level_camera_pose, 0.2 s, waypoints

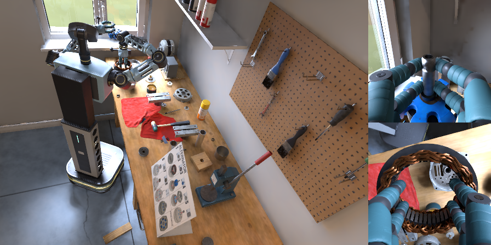R -262 1018 1457, -1 100 1, -12 -1 99, 60, tips 17 -41 138, 19 35 138, -19 34 139, -19 -40 138. L -386 875 1722, 76 0 65, 65 0 -76, 8, tips 18 11 130, 19 -13 131, -19 -14 131, -19 12 130. Base. Camera 1281, 14 72 68, 98 -19 0
R435755614499600501488499599060t500500500i500500500m500500500r500500500 L403719680576500565565500424008t500500500i500500500m500500500r500500500 B500500500

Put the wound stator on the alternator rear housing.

R447756612500600501505499600112t514447473i500569464m500569464r500437464 L403718680576500565565500424000t500478488i500535477m500536477r500467478
